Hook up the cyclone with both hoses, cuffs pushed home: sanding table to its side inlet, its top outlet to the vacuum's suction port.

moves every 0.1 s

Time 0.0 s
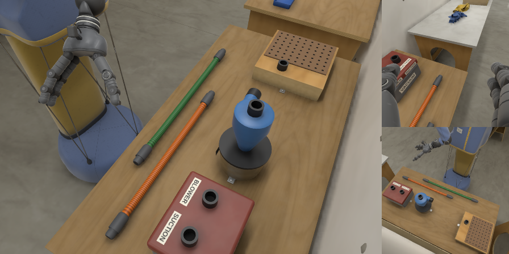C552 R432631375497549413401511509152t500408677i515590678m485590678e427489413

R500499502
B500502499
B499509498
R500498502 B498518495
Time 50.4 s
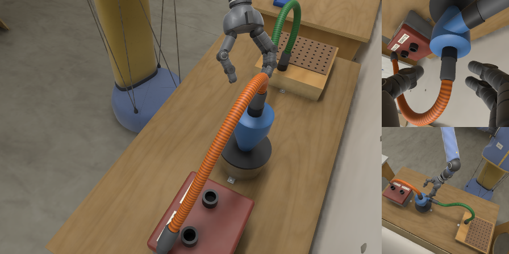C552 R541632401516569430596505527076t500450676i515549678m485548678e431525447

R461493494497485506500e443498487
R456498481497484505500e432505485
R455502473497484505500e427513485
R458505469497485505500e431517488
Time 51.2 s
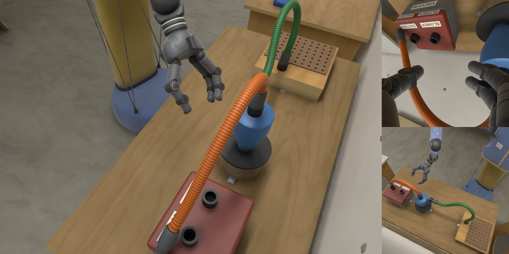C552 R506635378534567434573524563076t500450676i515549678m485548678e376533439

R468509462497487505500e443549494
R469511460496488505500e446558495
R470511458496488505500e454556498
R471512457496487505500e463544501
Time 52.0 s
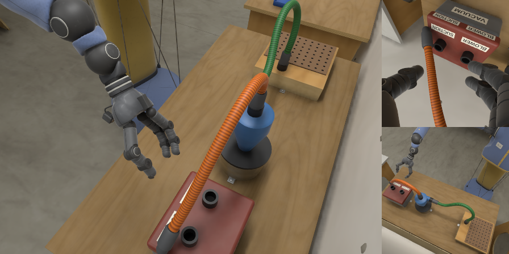C552 R482647341546569444539541582076t500450676i515549678m485548678e348562438

R484517453495486507500e510518494
R488519454496486508500e522513491
R495520458496486508500e533507489
R501520465496489506500e536506489
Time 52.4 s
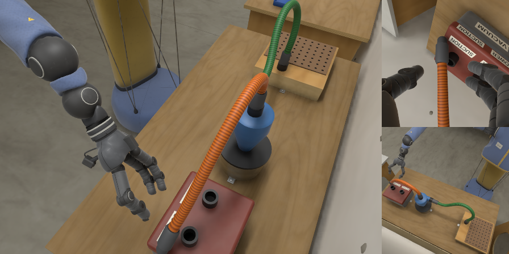C552 R476657320549572451515549586076t500450676i515549678m485548678e355567435

R506517475497494504500e534509490
R506512486498497502500
R505504496
hold
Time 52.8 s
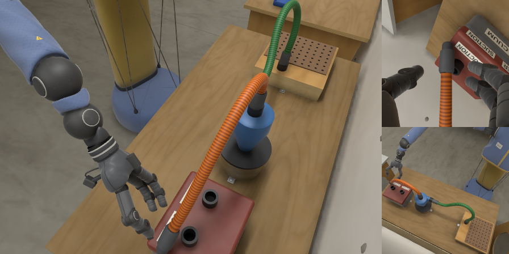C552 R478663312550572452508551585076t500450676i515549678m485548678e363569433

R501497503
hold
hold
hold
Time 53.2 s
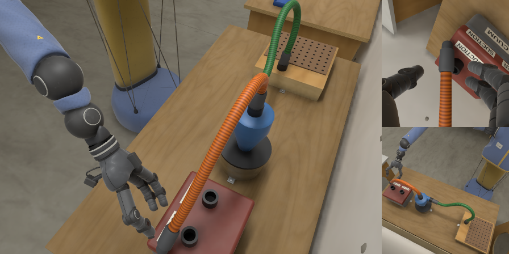C552 R478663312550572452508552585076t500450676i515549678m485548678e364569433

R501498501
hold
hold
hold
R506506497t500505500i500495500m500495500
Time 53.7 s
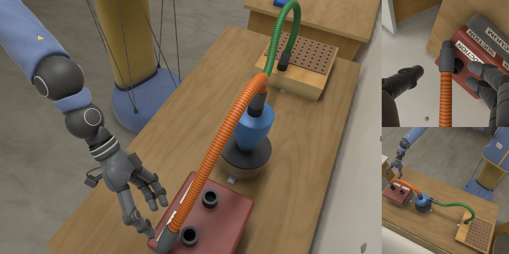C552 R479663312550572452508552585076t500450676i515549678m485548678e364569433

R511515493500501501500
R514519491t500505500i500495500m500495500
R512518490t500505500i500495500m500495500
R510515491t500505500i500495500m500495500
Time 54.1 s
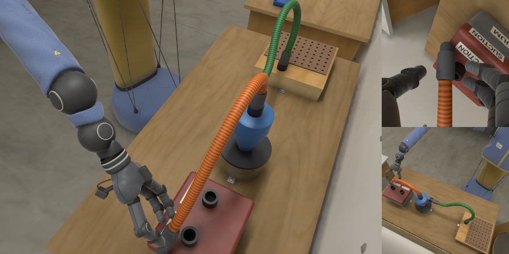C552 R483670308549573452508551585066t500455676i515544678m485544678e374573430

R508511493t500505500i500495500m500495500
R504504497t500505500i500495500m500495500
R502499501t500505500i500495500m500495500
Rt500505500i500495500m500495500
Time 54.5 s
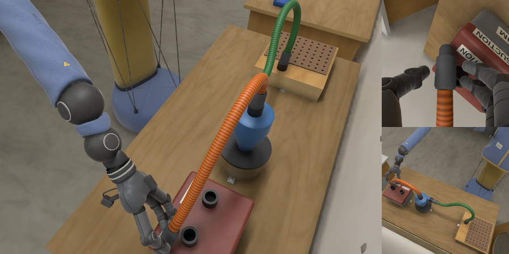C552 R486674305549573451508552585053t500462677i515538678m485537678e378576430

Rt500505500i500495500m500495500
R500498501t500505500i500495500m500495500
Rt500505500i500495500m500495500
Rt500505500i500495500m500495500
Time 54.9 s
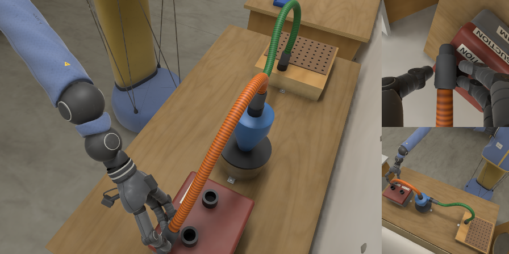C552 R486674305549573451508552585041t500468676i515532678m485531678e378576430

Rt500505500i500495500m500495500
Rt500505500i500495500m500495500
Rt500505500i500495500m500495500
Rt500499500i500499500m500500499
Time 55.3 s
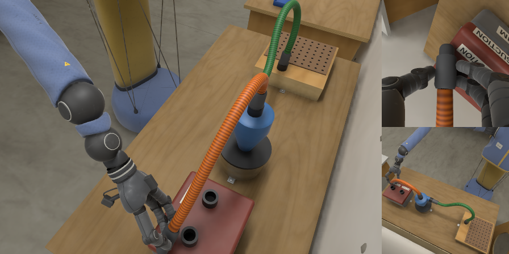C552 R486674305549573451508552585033t500472677i515527678m485527679e378576430

Rt500512496i500491498m500490497
Rt500525490i500482494m500481493
Rt500535484i500474490m500473490
hold
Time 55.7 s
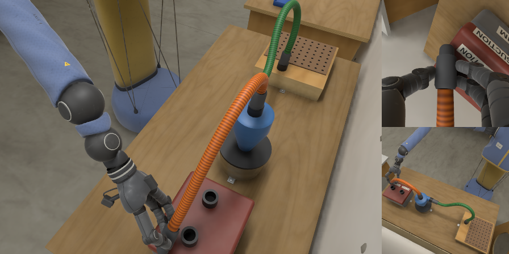C552 R486674305549573451508552585029t500474676i515526678m485526678e378576430

Ri500474490m500473490
hold
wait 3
R499497502
hold
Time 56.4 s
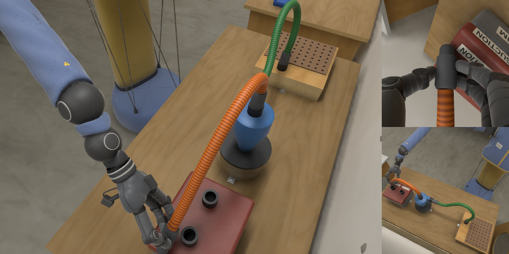C552 R486674305549573451508552585029t500474676i515526678m485526678e378576430

hold
hold
R500486501501500500500
R500474501502500499500
R503469502506500495500
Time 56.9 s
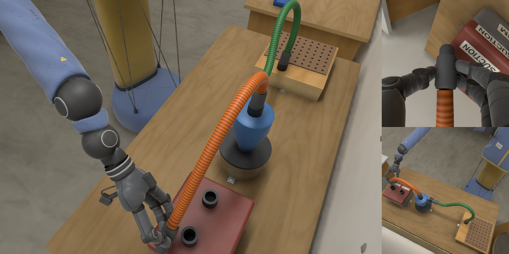C552 R486669305549573452509550586029t500474676i515526678m485526678e377574430

R506472503512500492500e512499499
R510476502514500490500e519502498
R514480502515500489500
R514485502515500489500
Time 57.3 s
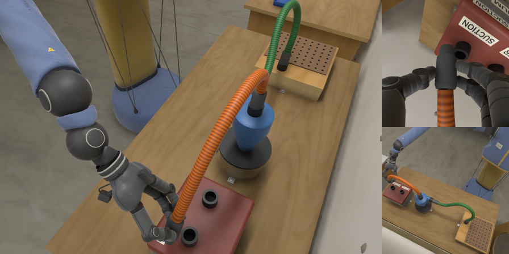C552 R490660306560573467515531594029t500474676i515526678m485526678e381573430

R514489502515500489500
R514495503515500488500
R512500503514500489500
R508506503510499492500
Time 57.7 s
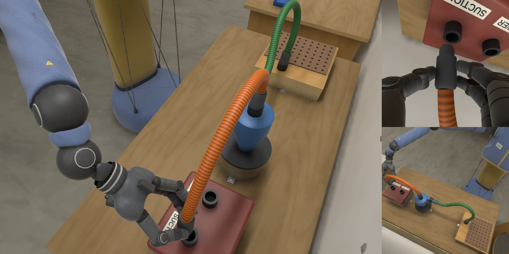C552 R497658306571568482518506598029t500474676i515526678m485526678e391580429

R505509503507500494500
R502506503
R500500502501500499500
hold
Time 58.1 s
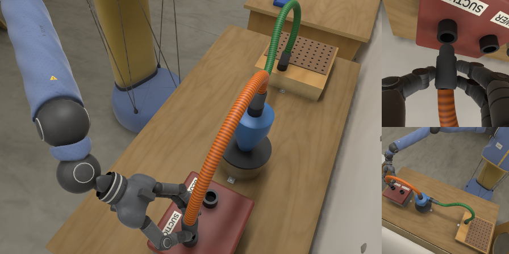C552 R498661307575565487518499598029t500474676i515526678m485526678e395584428

hold
hold
hold
R500498503
R500498504
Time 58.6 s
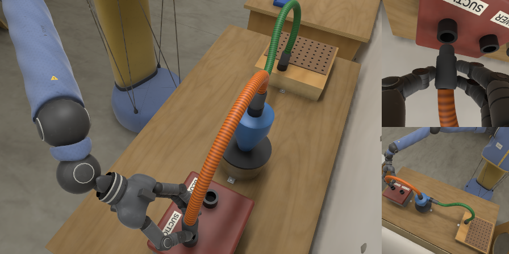C552 R498661307575565487518499598029t500474676i515526678m485526678e396584428

hold
hold
hold
R499504501500500499500
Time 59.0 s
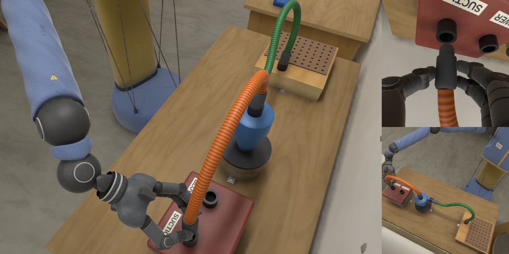C552 R498661307575565487518499598029t500474676i515526678m485526678e395584428

R499510500500500498500
R499512501
R500508502i500473489
R499506503
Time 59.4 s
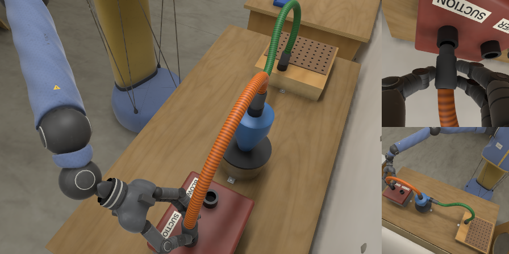C552 R498666306576564487517499598029t500474676i515526678m485526678e396588429

R500506503
R500506502
R500506502
hold
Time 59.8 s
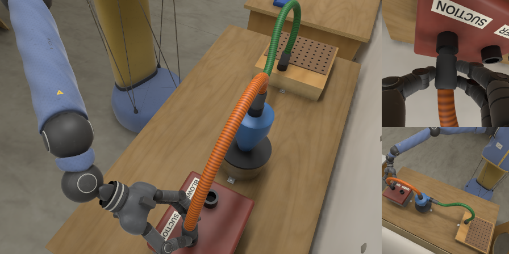C552 R498669306576564487517499598029t500474676i515526678m485526678e397591429

hold
hold
hold
hold
R500503503
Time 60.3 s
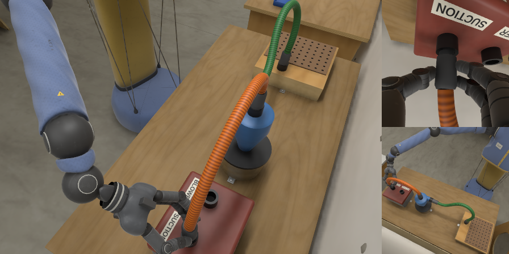C552 R498670306576564487518499598029t500474676i515526678m485526678e397591429

R500508503
R501511502
R502509502
R502513502
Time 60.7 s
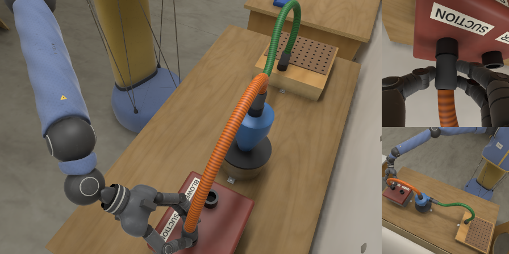C552 R498673306576563487517499598029t500475676i515526677m485526678e399593429

R503516502
R503518502i500474491
R503519502
hold
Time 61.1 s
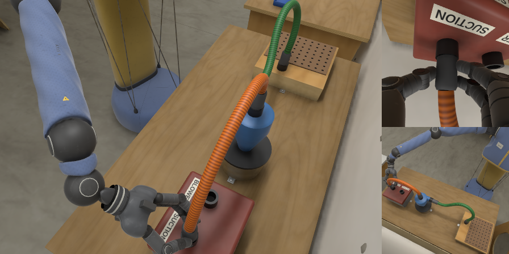C552 R498673306577563487517499598029t500475675i515526677m485526677e402595429

hold
R502511502
R501505502
R500500503
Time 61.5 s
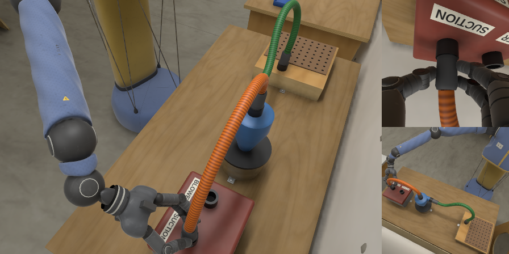C552 R498673306576563487517499598029t500476675i515526677m485527678e402595429

R499496503
R499495503
hold
hold
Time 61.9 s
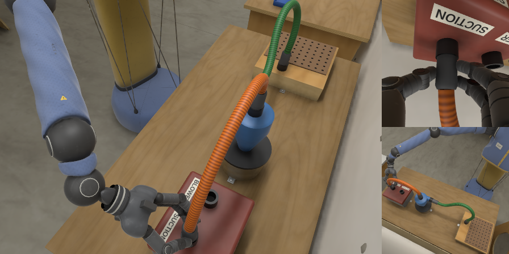C552 R498673306576564488517499598029t500475675i515526677m485527678e399593429

R500497503t500517494i500486496m500486496
R500498503t500501500i500500501m500500501
R499498503t500499500i500501500m500501500
R497497503t500498500i500503500m500502500
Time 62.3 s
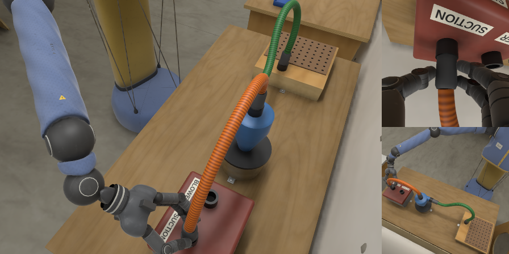C552 R498673306576564487517499598032t500473676i515528678m485528679e398593429

R491495503t500497499i500504499m500503499
R484491505t500492500i500508500m500507500
R477487506t500483500i500515500m500517499
R471484507t500476501i500522500m500524499
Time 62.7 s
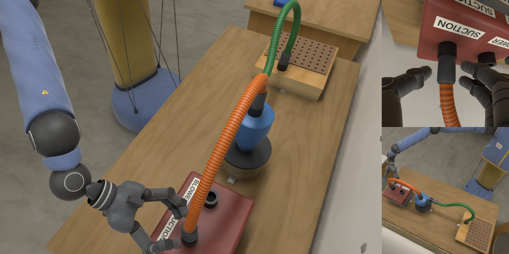C552 R490669308576564487518499598056t500461676i515539678m485540678e389590429

R466483508t500476500i500522500m500523499
R463480509t500484500i500516500m500514500
R461478510
R461475511
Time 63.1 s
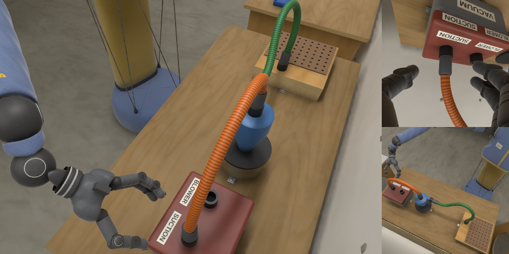C552 R474661311576564487518499598094t500442676i515557678m485558678e370584430

R466472513
R470470515
R476472514e477486505
R481477511
